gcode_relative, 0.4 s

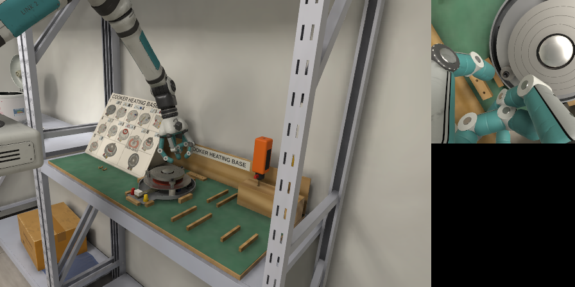R 640 -26 112, 8 -30 -95, -8 95 -31, 51, tips 0 -28 137, -14 5 113, 21 28 144, -22 30 144, 21 7 88. Base. Camera -56 -703 451, 77 58 -28, 62 -78 6

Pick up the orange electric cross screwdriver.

G91 G1 X-0.5 Y-0.9 Z24.2 A0.8 B-0.5 C-2.5 S58.4
M100 (thumb) 0.0 -4.8 5.5
M100 (index) -3.5 1.3 -9.5
M100 (middle) 1.2 2.2 1.7
M100 (ring) -1.4 2.4 3.3
